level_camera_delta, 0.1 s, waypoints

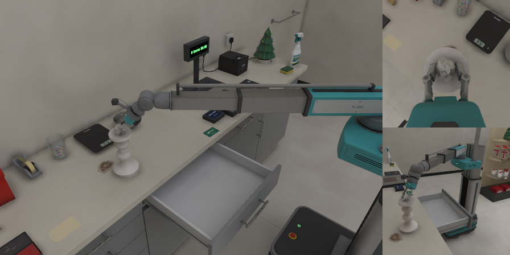R -316 736 1015, -68 73 0, 0 0 100, 36. Camera 1130, 0 58 81, 100 0 0

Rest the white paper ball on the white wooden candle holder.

R499501500500500500496
